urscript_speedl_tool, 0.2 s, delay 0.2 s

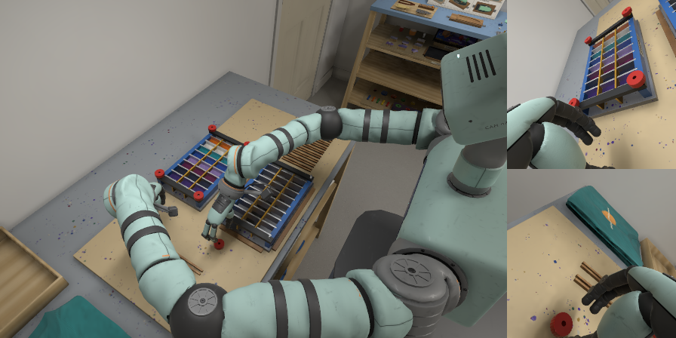R -49 706 432, 1 100 1, -68 2 -73, 36, tips 13 15 105, 20 64 106, 5 64 105. L -208 674 472, 0 100 0, 7 0 -100, 36, tips 13 -15 105, 20 -63 106, 5 -64 105. Base. Camera 784, 4 73 68, 100 -5 0

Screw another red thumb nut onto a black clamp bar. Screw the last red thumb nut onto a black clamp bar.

speedl(in_tool([-0.001, 0.002, 0.008, 0.00, 0.00, 0.00]), a=5) # right
rq_move(141) # right
set_thumb([0.000, 0.000, 0.000]) # right
set_index([0.000, 0.000, 0.000]) # right
set_middle([0.000, 0.000, 0.000]) # right
speedl(in_tool([-0.111, -0.006, 0.010, -0.01, 0.01, -0.70]), a=5) # left
rq_move(142) # left
set_thumb([0.000, 0.000, 0.000]) # left
set_index([0.000, 0.000, 0.000]) # left
set_middle([0.000, 0.000, 0.000]) # left
set_base([0.000, 0.000, 0.00])
